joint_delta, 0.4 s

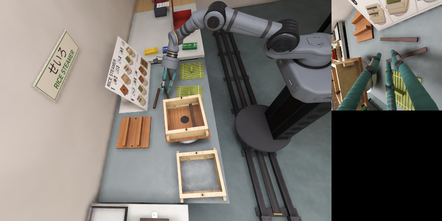R joints 7 13 69 62 35 66 76, 758 -7 73, 31 60 -74, 60 -73 -33, 35. Torso joints 721. Base. Camera 615 580 813, 15 -51 -85, -99 -3 -16

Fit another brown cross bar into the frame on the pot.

R499501510499506494494520 B500500500
